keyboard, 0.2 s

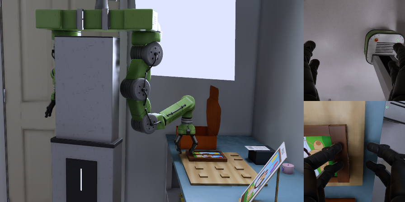R 193 503 1664, 0 100 0, -100 0 -4, 42, tips 18 -29 146, 18 29 147, -18 29 146, -18 -29 147. L -535 373 1864, 0 100 0, 97 0 -23, 126, tips 18 74 147, 18 -74 147, -18 -74 147, -18 74 147. Base. Camera 560, 0 14 99, 100 -3 0

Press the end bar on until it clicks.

R> w5 x1
